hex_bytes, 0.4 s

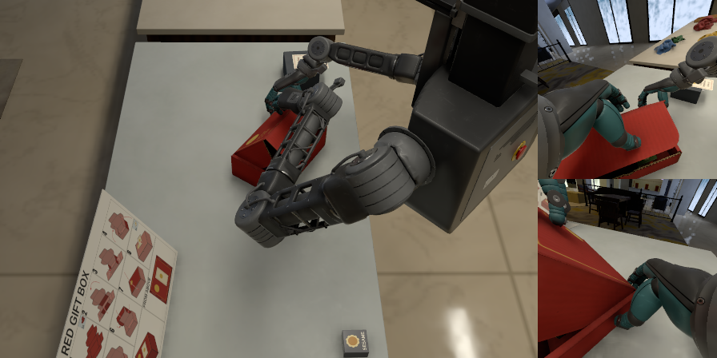R 59 1346 1383, -2 90 -43, -100 0 4, 61, tips 15 9 124, 21 85 126, 4 84 126, -12 85 122. L 88 1219 1262, 14 92 36, 83 9 -55, 62, tips 15 -8 125, 21 -84 126, 4 -85 125, -12 -85 122. Base. Camera 1416, 1 77 64, 100 -1 0

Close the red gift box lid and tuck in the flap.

80080080080080080060B80080080080080080080080080080080080078881C92E9808088A96388057EF7FF800800800800800800800800800800800800
